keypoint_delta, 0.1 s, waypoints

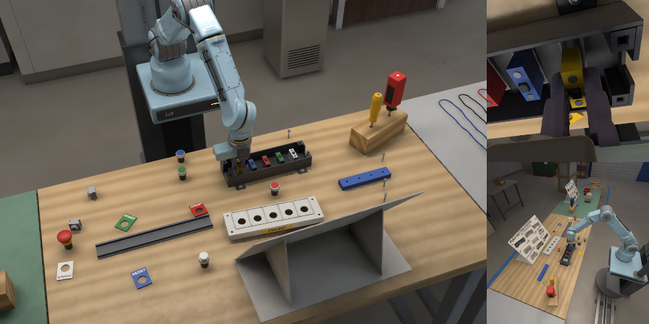R -28 1125 1124, 0 100 0, -95 0 -32, 13. Base. Camera 1170, -1 70 71, 100 2 0

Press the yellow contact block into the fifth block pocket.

R500512498488500496512500504
